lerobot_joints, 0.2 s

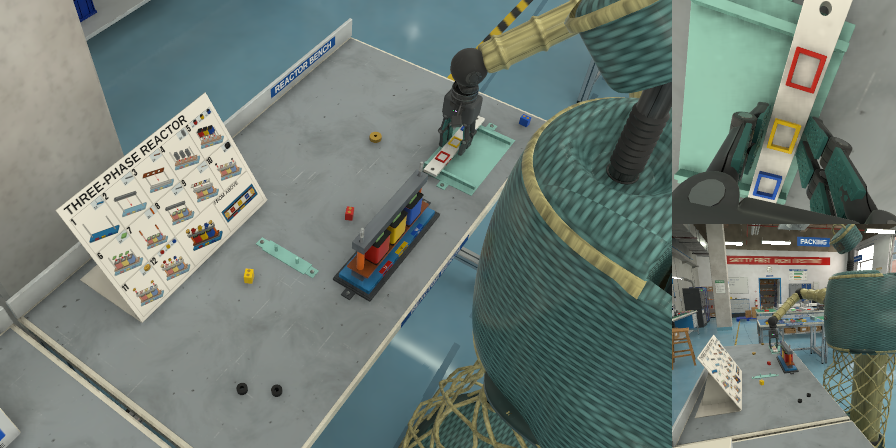R joints 113 73 39 123 -101 -62 -47, 541 -416 31, 0 0 -100, 99 12 0, 42. Torso joints 704. Base. Camera -100 744 1253, 43 -47 -77, -74 -68 0
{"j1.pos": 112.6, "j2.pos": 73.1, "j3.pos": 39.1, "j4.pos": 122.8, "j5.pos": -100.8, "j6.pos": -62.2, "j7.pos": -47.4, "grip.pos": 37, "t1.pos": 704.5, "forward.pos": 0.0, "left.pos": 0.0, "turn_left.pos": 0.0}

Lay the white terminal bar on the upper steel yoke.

{"j1.pos": 112.7, "j2.pos": 73.1, "j3.pos": 39.1, "j4.pos": 122.8, "j5.pos": -100.8, "j6.pos": -62.2, "j7.pos": -47.4, "grip.pos": 19, "t1.pos": 704.5, "forward.pos": 0.0, "left.pos": 0.0, "turn_left.pos": 0.0}
